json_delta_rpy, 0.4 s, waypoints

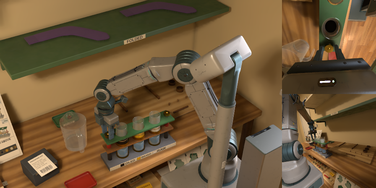R 387 340 177, 0 0 -100, -99 -13 0, 38. Base. Camera -764 872 1328, 68 -41 -60, -53 -85 -1

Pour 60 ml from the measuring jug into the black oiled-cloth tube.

{"arm": {"position": {"x": 4.4, "y": 8.4, "z": 39.2}, "rotation": {"roll": -3.2, "pitch": -0.7, "yaw": 8.1}}}
